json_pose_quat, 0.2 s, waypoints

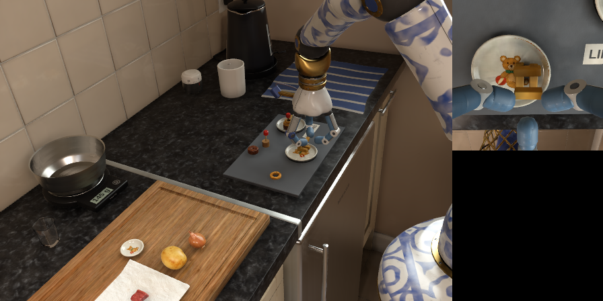R 346 -325 38, 1 0 -100, -81 -59 -1, 22, tips 0 -20 133, 18 11 133, -14 8 131. Base. Camera 361 619 659, 16 -81 -56, -99 -14 -9
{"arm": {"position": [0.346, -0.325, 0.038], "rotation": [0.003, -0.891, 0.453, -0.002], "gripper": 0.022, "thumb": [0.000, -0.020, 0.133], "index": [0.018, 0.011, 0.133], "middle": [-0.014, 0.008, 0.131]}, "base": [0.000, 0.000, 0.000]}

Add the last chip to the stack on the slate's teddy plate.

{"arm": {"position": [0.346, -0.324, 0.028], "rotation": [0.003, -0.890, 0.456, -0.002], "gripper": 0.020, "thumb": [0.000, -0.018, 0.131], "index": [0.016, 0.008, 0.131], "middle": [-0.015, 0.009, 0.132]}}
